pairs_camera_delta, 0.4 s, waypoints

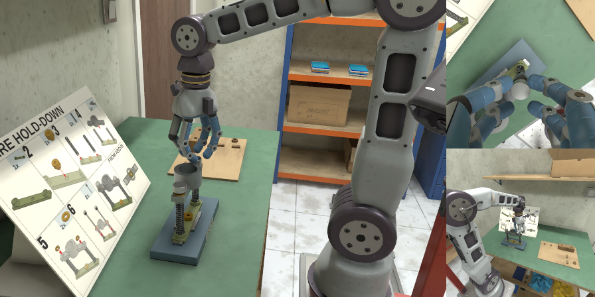R -61 7 859, -3 91 42, 78 -24 58, 16, tips 18 -16 146, 18 16 147, -18 16 146, -18 -16 146. Base. Camera 533, 3 -91 -42

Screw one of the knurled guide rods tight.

position x=+0 y=+0 z=+0 rotation rx=+1.7 ry=-49.1 rz=-23.0 grip=+1 thumb thumb_x=+0 thumb_y=+0 thumb_z=+0 index index_x=+0 index_y=+1 index_z=+0 middle middle_x=+0 middle_y=+1 middle_z=+0 ring ring_x=+0 ring_y=-1 ring_z=+0 | base forward=+0 left=+0 turn_left=+0.0
